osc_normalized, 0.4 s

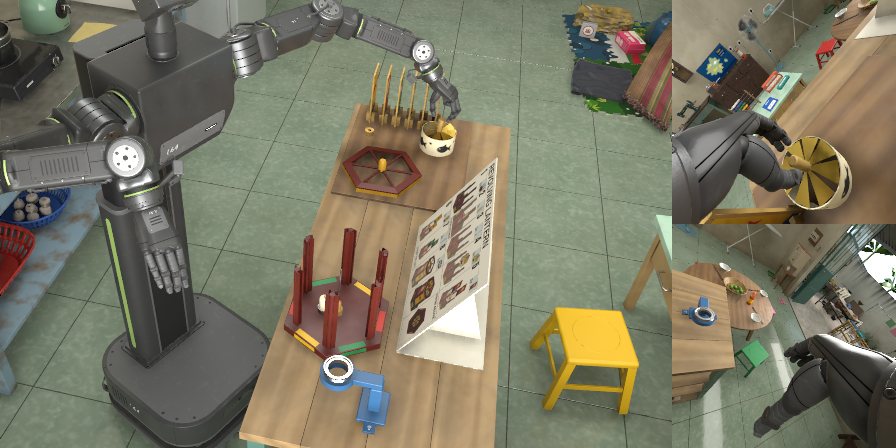R 432 -339 1200, 0 0 -100, 94 -34 0, 81, tips 13 -10 103, 18 89 104, 3 90 105, -11 90 102, -24 88 86. L 370 726 961, 0 0 -100, -97 -25 0, 33, tips 13 -16 104, 20 -62 105, 5 -62 105, -8 -34 56, -18 -33 50. Base. Camera 1157 -877 2102, -43 61 -67, 79 62 6

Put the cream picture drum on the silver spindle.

[0.000, 0.000, 0.000, 0.000, 0.000, 0.000, -1.00, 0.000, 0.000, 0.000, 0.000, 0.000, 0.000, 0.000, 0.000, 0.000, 0.000, 0.000, 0.000, 0.000, 0.000, 0.000, -0.003, 0.002, -0.080, 0.000, 0.000, 0.000, 0.19, 0.000, 0.000, 0.000, 0.000, 0.000, 0.000, 0.000, 0.000, 0.000, 0.000, 0.000, 0.000, 0.000, 0.000, 0.000, 0.000, 0.000, 0.000]
